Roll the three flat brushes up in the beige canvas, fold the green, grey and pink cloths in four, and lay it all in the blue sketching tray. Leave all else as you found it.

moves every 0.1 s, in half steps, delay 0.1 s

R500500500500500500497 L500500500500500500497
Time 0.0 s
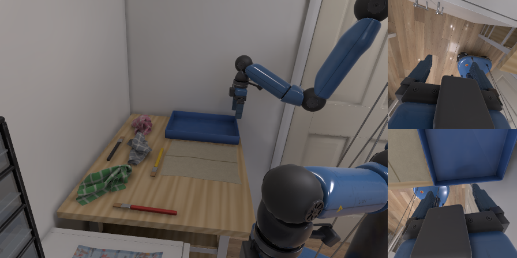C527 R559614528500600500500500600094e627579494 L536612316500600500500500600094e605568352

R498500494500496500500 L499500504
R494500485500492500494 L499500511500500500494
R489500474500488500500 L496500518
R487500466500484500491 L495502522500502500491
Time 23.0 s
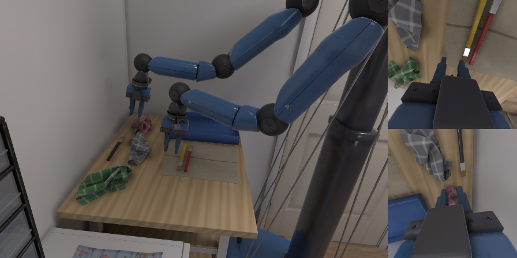C527 R445614508483598502402483505026e535555509 L486627459489599500599511489030e563573422

L444492453501500510500
L444494453501500510500
L442494451499500511500
L439496450499500513503
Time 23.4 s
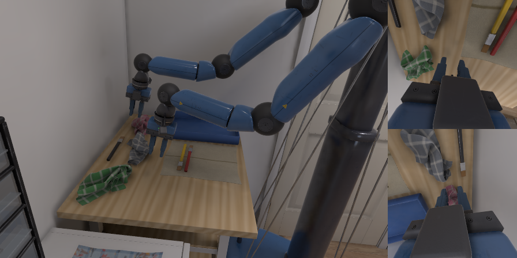C527 R445614508483598501402483505026e535555509 L473625448481598501598519489030e559571419

L439496448501500512500
L439494448501500510504
L441496449499500511500
L447496454499498511500
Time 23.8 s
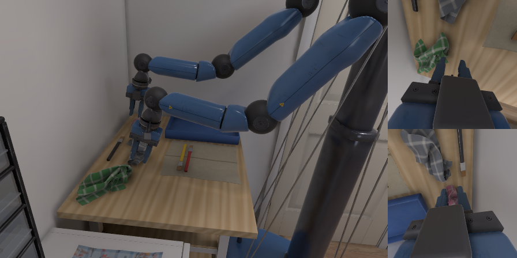C527 R445614508483598501402483505026e535555509 L460624437473596501596526489034e552568416

L454496460501500510500
L460496467500500508500
L473498476
L484498486501500504503
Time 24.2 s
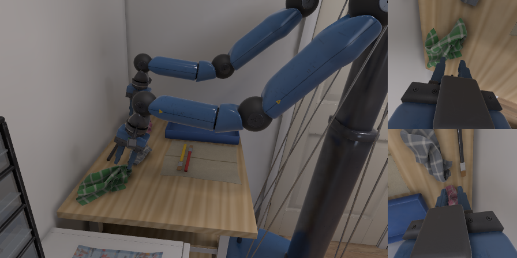C527 R445614508483598502402483505026e535555509 L449624428467594501594533489034e547565413

L494500493
hold
L500498500
hold
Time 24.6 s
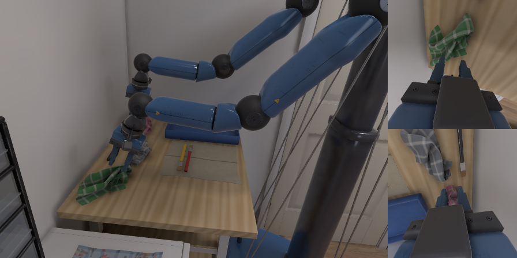C527 R445614508483598502402483505026e535555509 L447623426465594501593535489037e546564412

hold
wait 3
R500498500e500510500 Le500510500
Re500516500 L500498500e500516500
Re500520500 Le500520500
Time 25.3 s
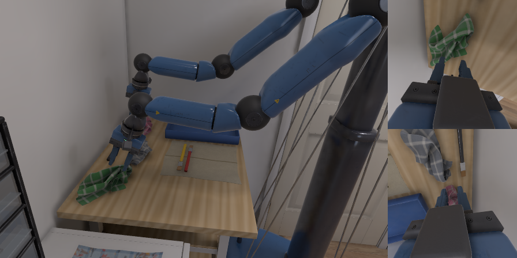C527 R445614508483598502402483505026e535555509 L447623426465594501593535489037e546565412

Re500522500 L500496500e500522500
Re500526500 Le500526500
Re498528501 Le498528501
Re498530501 Le498530501
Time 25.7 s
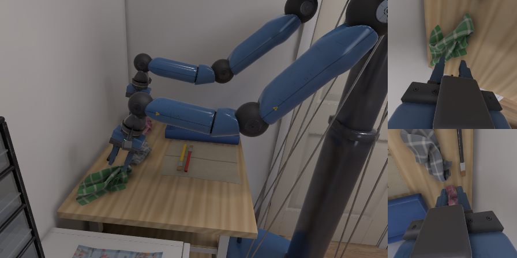C527 R445614508482598502402482505026e535560509 L447623426465594501593535489037e546570412

Re496532501 Le496532501
Re496534501 Le496534501
Re494534502 Le494536502
Re494534500 Le494536502
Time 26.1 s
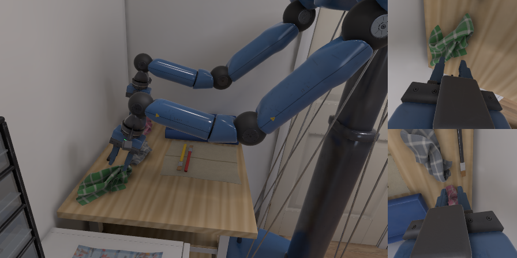C527 R445614508482598501402482505026e534567509 L447623426465594501593535489037e545577412

Re494534500 Le492536502
Re492534500 Le492536502
Re492532500 Le492536502
Re492530500 Le490534503
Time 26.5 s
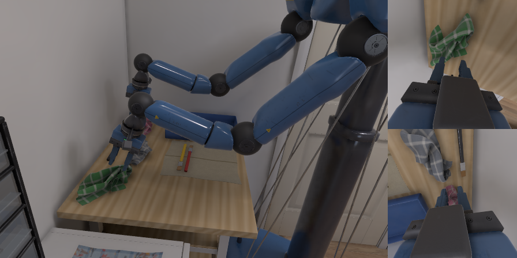C527 R445614508482598502402482505026e532575509 L447623426465594501593535489037e544585412

Re492530500 Le490532503
Re490530501 Le490532503
Re490530501 Le488532503
Re490528501 Le488532503
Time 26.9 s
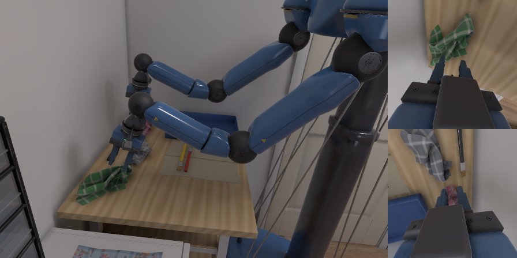C527 R445614508482598501402482505026e530582509 L447623426465594501593535489037e542593413

Re490528501 L500500500e488530503
Re490524501 Le488526503
Re492520500 Le490522503
Re494516500 Le492518502
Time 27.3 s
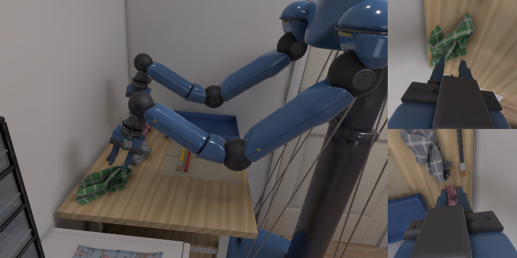C527 R445614508483598501402482505026e528588509 L447623426465594501593535489037e540600413

R502500499e494514502 Le494514502
Re496510501 Le494512502
L502502499
R500502500e498506501 Le498506501
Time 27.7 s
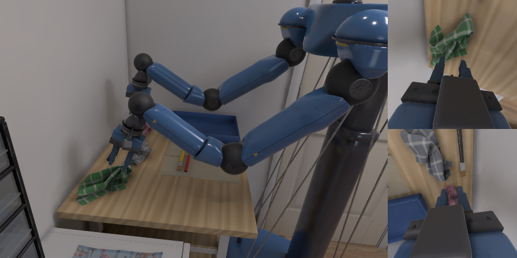C527 R445613508483598501402482505026e527591509 L447623426465594501593535489037e538603413

hold
hold
hold
hold
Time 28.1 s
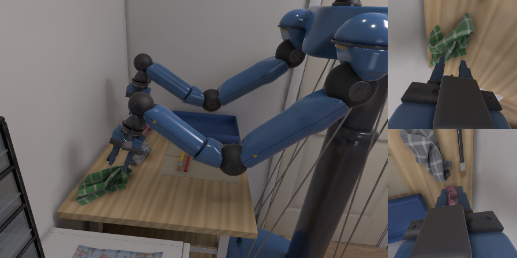C527 R444614508483598502402483505026e526591509 L447623426465594501593535489037e538604413

R492506492
R480514480
R470520471
R462524465498500501500
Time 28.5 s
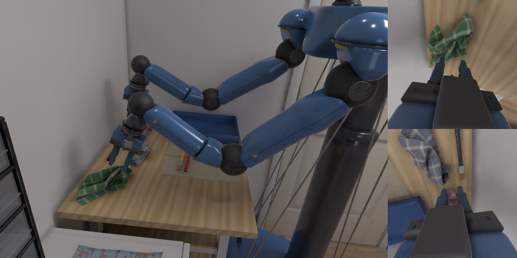C527 R442616505483599501402483505026e525590508 L447623426465594501593535489037e538604413

R459528461 L500500500
R456528460
R459526461
R462522466
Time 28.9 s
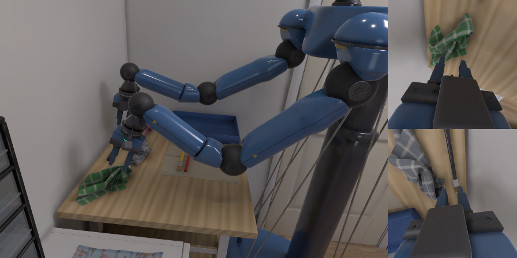C527 R432622497483599501402483505026e521582504 L447623426465594501593535489037e538604413

R473518474
R483510484
R492504492
hold
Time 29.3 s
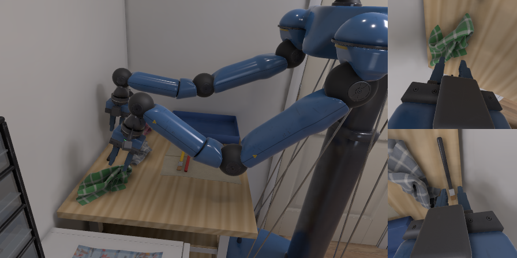C527 R427626492483599501402483505026e517573501 L447623426465594501593535489037e538604413

hold
hold
R500500500
R500504500 L500498500
R500512500e500514500 Le494508502
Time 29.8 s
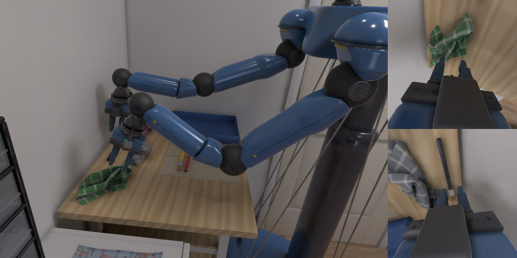C527 R427626492483598501402483505026e516572501 L447623426465594501593535489037e538604413

R502522499e500526500 Le490516503
R500528500e500532500 Le488520503
R500530500e500532500 Le486520504
R500534500e500536500 Le486522504
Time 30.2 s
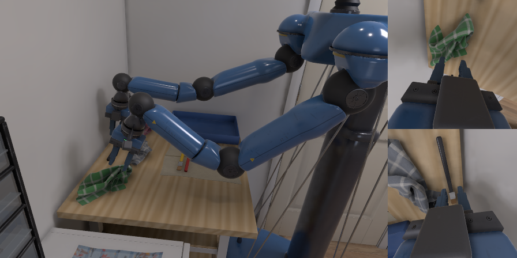C527 R427631492483598501402483505026e516577501 L447623426465594501593535489037e536607414

R500534500e500536500 Le486522504
R500530500e500532500 Le486518504
R500526500e500526500 Le490516503
R500518500e500520500 L502500499e492512502
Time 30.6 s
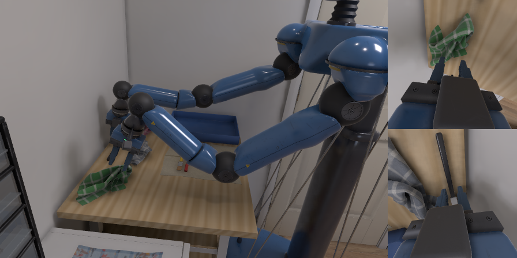C527 R427639492483598501402483505026e516584501 L447623426465594501593535489037e533611414

R502510499
hold
hold
hold
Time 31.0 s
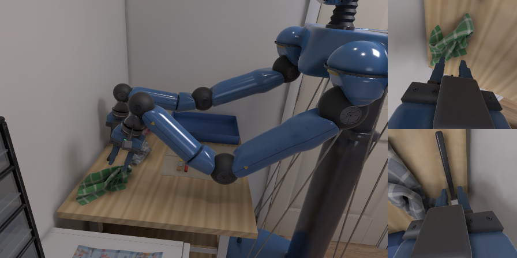C527 R427641492483598501402483505026e516587501 L447623426465594501593535489037e532613414

hold
hold
R500502500 L500500500
R500504500
R500506500
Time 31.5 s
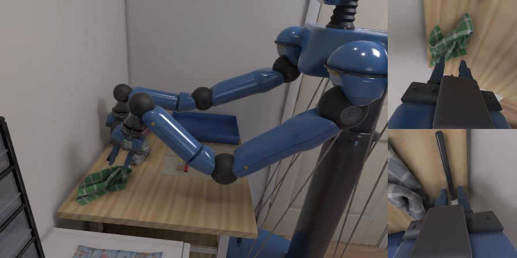C527 R427641492483598501402483505026e516587501 L447623426465594501593535489037e532613414

R500508500
R500508500
R500508500
R501508502
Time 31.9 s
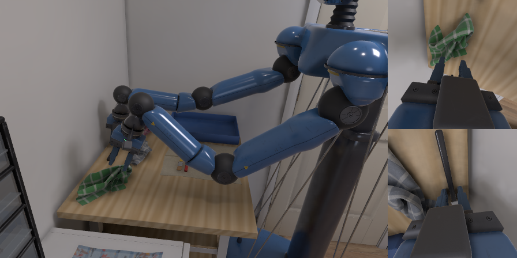C527 R427643492483598501402483505026e516587501 L447623426465594501593535489037e532613414

R502508501
R502506499
R500504500
hold
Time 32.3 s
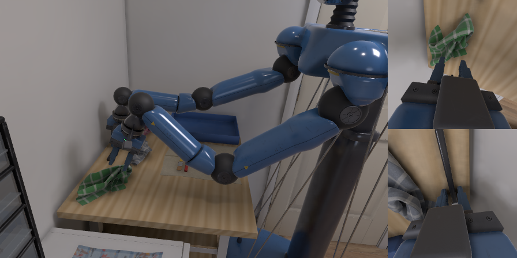C527 R427644492483598501402483505026e517587501 L447623426465594501593535489037e532613414

hold
R500502500500500500494
hold
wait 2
R500502500500500500494
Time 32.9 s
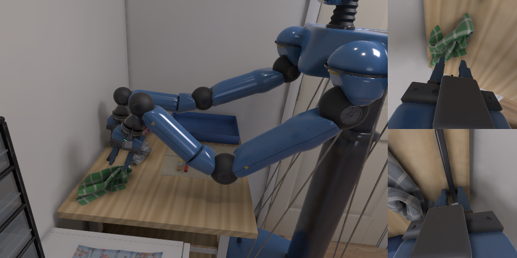C527 R427644492483598501402483505021e516587501 L447623426465594501593535489037e532613414

hold
R500500500500500500495
hold
R498500501500500500496
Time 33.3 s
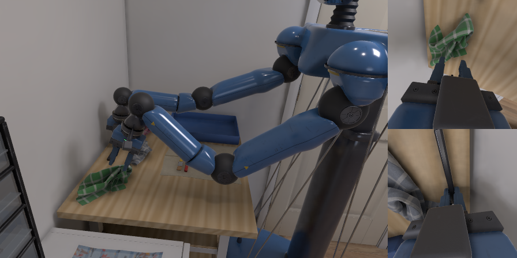C527 R427644492483599501402483505012e516587501 L447623426465594501593535489037e532613414

hold
R500500500500500500496
hold
hold
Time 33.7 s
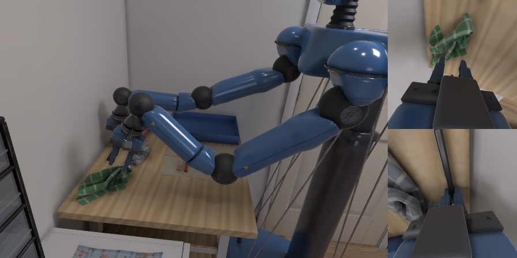C527 R427645492483599501402483505012e516586501 L447623426465594501593535489037e532613414

hold
R500496500 L500500500
R500492500e502496499 Le502496501
R500488500e502492499 Le504494501
R502484499e502486499 Le506492500
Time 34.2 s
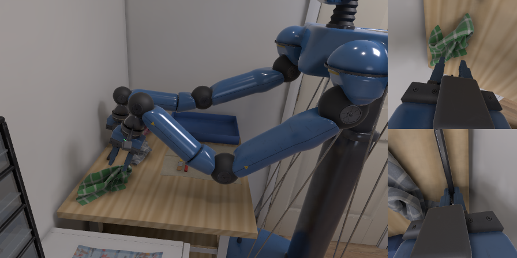C527 R427643492483599501402483505012e516586501 L446623426465594501593535489037e532613414

R502480499e500482500 Le508488500
R500476500e500478500 L500500500e510486499
R500474500e500474500 Le510486499
R500472500e500472500 Le512482499
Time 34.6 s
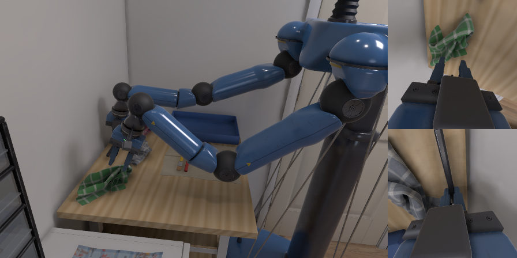C527 R427639492483599501402483505012e516582501 L446623426465594501593535489037e534610414

R502468499e502468499 Le514480498
R502466499e502466499 L502500499e514478498
R500462500e500464500 Le514476498
R500460500e500462500 Le514476498
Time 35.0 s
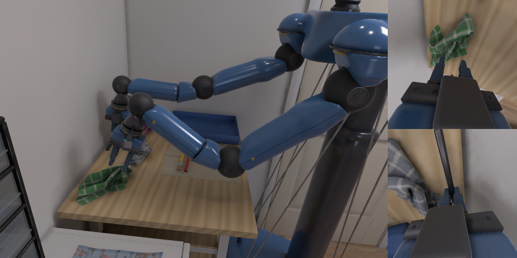C527 R427632492483599501402483505012e516575501 L447624426465594501593534489037e536606414

R500458500e500462500 Le514474498
R500458500e500462500 Le512474499
R500456500e500464500 Le512474499
R502454499e500466500 Le512472499
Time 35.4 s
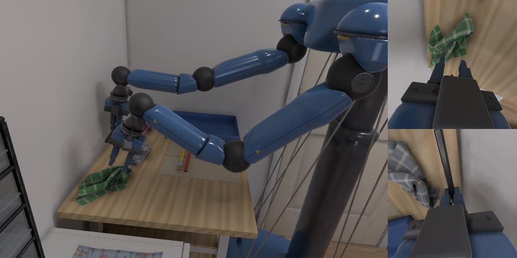C527 R427623492483599501402483505012e516567501 L447624426465594501593534489037e539600413

R502456499e502464499 Le512470499
R500462500e500460500 Le512470499
R500462500e500462500 Le510470499
R500462500e500464500 Le510470499
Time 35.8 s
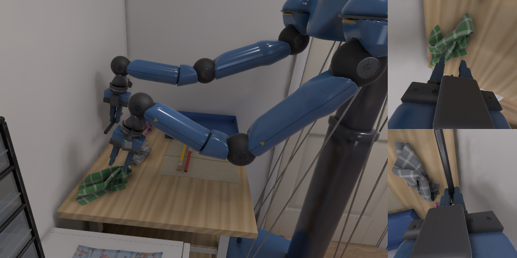C527 R427613492483599501402483505012e516558501 L447624426465594501593535489037e542594413

R500464500e500464500 Le510470499
R500462500e500464500 Le508468500
R502462499e500464500 Le508468500
R502460499e500464500 Le508466500
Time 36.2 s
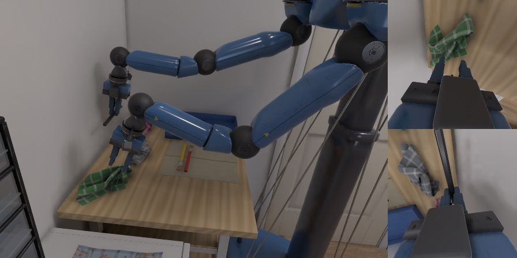C527 R427605492483599501402483505012e516550501 L447624426465594501593534489037e544587412

R500462500e500462500 Le506466500
R500462500e500462500 Le506466500
R500466500e500464500 Le506466500
R500468500e500464500 Le504464501
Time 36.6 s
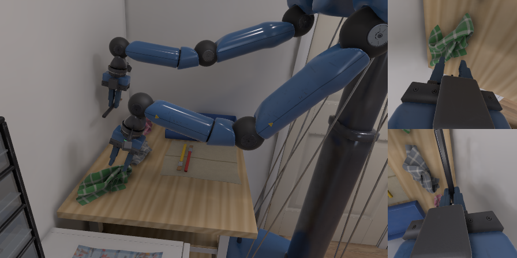C527 R427597492483599501402483505012e516541501 L447624426465594501593534489037e545580412

R500470500e500464500 Le504464501
R502474499e500470500 Le502468501
R502478499e500478500 L500498500e502476501
R500482500e500484500 Le501482502
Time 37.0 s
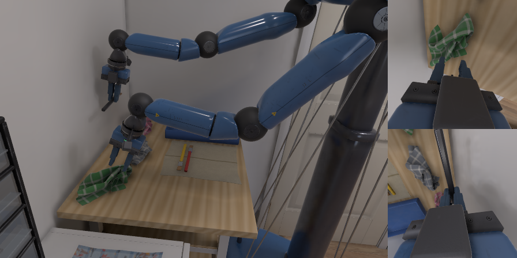C527 R427591492483599501402483505012e516534501 L447624426465594501593534489037e546573412

R500484500e500486500 Le501486502
R500486500e500488500 L500496500
Re500494500
R500496500
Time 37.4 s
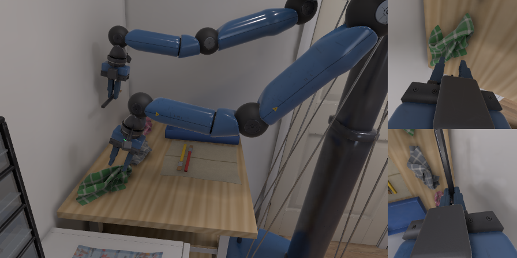C527 R427588492483599501402483505012e516530501 L446623426465594501593535489037e546569412

hold
hold
hold
R512506499
R524514496
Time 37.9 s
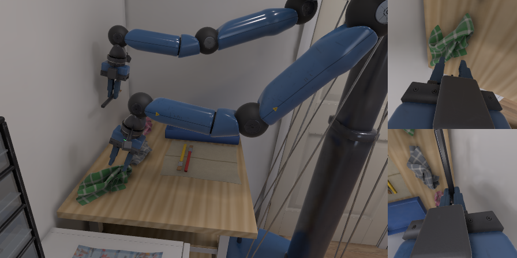C527 R427588492483599501402483505012e516530501 L446623426465594501593535489037e546569412

R535522493499500498500
R541524491
R549530491499500496500
R555534490499502496500
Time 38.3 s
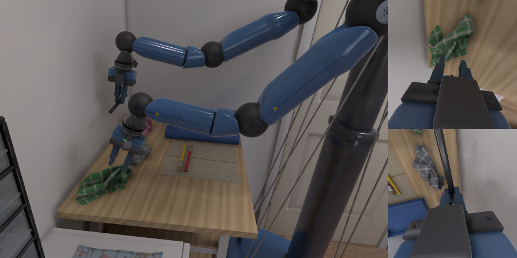C527 R435593490484599501401484505012e522542500 L446623426465594501593535489037e546569412

R559538489501502496500
R561540490501500496500
R565540489499500496500
R567542489499502496500
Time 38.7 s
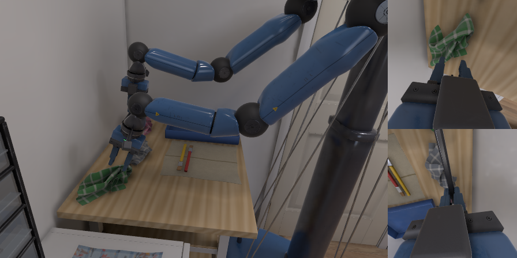C527 R448602488487599501401487506012e532556500 L446623426465594501593535489037e546569412

R567542489499502496500
R565542489501502496500
R563540490501502496500
R561538490499500496500
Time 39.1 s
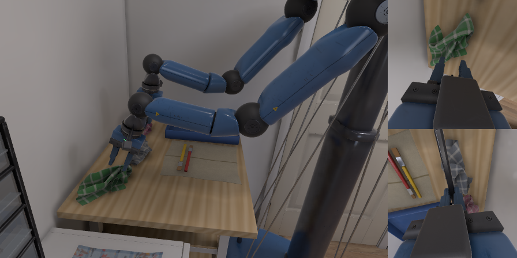C527 R463611486489599501401489507012e544568500 L446623426465594501593535489037e546569412

R561536490499500496500
R563536490499502496500
R568536490499502496500
R570536492
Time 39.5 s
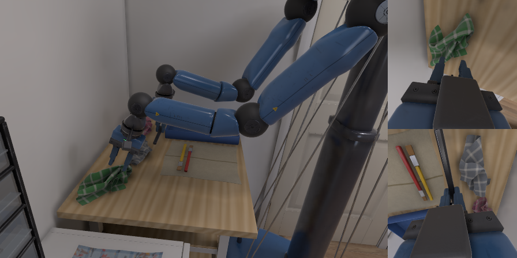C527 R477620483492600500401492508012e556576501 L446623426465594501593535489037e546569412

R570536492501500496500
R570536490
R564536491499502496500
R554534492
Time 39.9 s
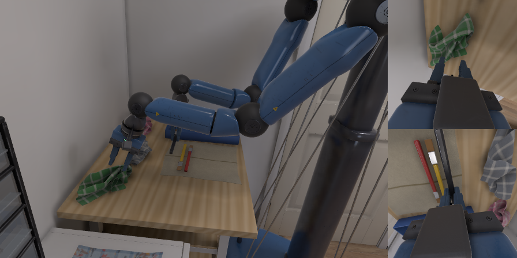C527 R492628482494600501401494509012e570582502 L447623426465594501593535489037e546569412

R540528494499502498500
R530526496499500498500
R518524499499500496500
R510522499
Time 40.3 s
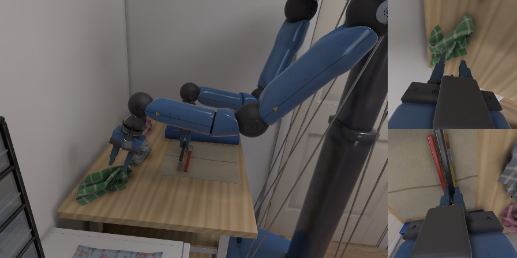C527 R500634481496600500401496509012e578585504 L447623426465594501593535489037e546569412

R506520498499500498500
R506518498
R504514501
R504508499
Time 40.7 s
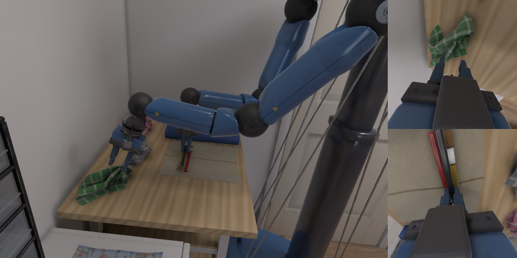C527 R502639480498600500400498510012e579585504 L446623426465594501593535489037e546569412

R502502499
R500500500
hold
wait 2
R500500500
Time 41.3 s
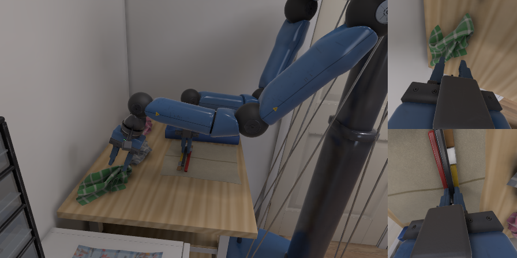C527 R502640480497600500400497510012e580585504 L446623426465594501593535489037e546569412

R500504500
R500506500
R500506500
R502506499
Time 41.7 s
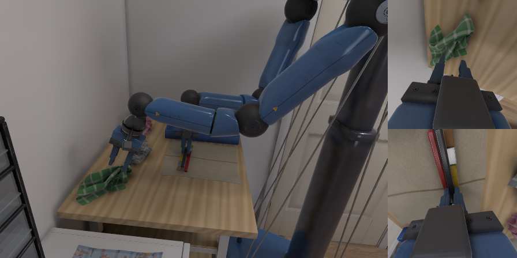C527 R502640480497600500400497510012e580585504 L447623426465594501593535489037e546569412

R502506499
R500506500
hold
hold
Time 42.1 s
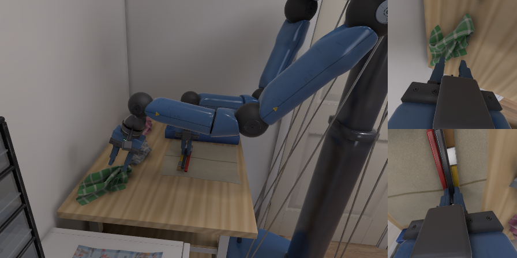C527 R502642480497600500400497510012e580585504 L447623426465594501593535489037e546569412

R500500500499500498500
R500500500499500498516
hold
hold
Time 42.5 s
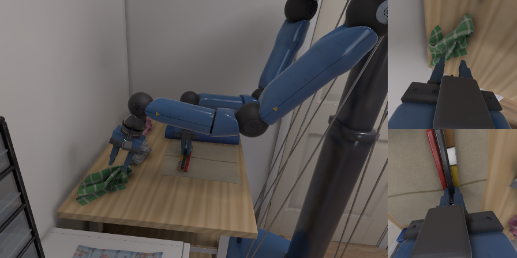C527 R502642480498600500400498510012e579585504 L447623426465594501593535489037e546569412

hold
hold
hold
hold
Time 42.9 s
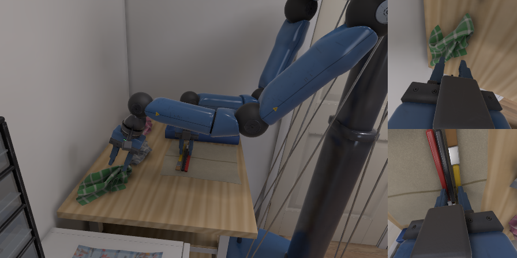C527 R502642480498600500400498510028e579585504 L446623426465594501593535489037e546569412

hold
R500490500 L507502504498500501497
R501480502 L512504507
R499478502 L518506512500500500500
R499480502 L521506515
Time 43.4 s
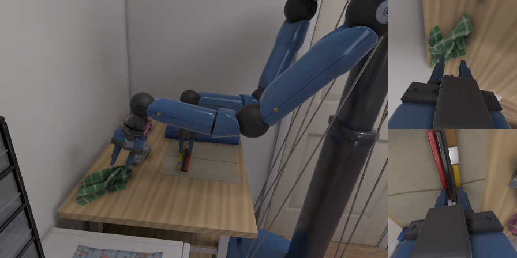C527 R502640481498600500400498510028e579585504 L448624426465594500593535489037e547570412

R495486505 L524506521501500498500
R492492510 L527508524501500496497
R490496515 L533510531500500492500
R487496520 L534510536499500488500
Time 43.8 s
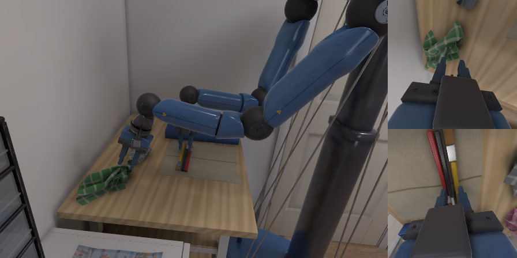C527 R501637482498600500400498510028e578585504 L453625431467594501594533489031e551573414

R485496522 L538512542500500485500
R482496525501500498500 L541512545500500485500
R481496524 L543512545500500485500
R483498523 L542514543500500484497
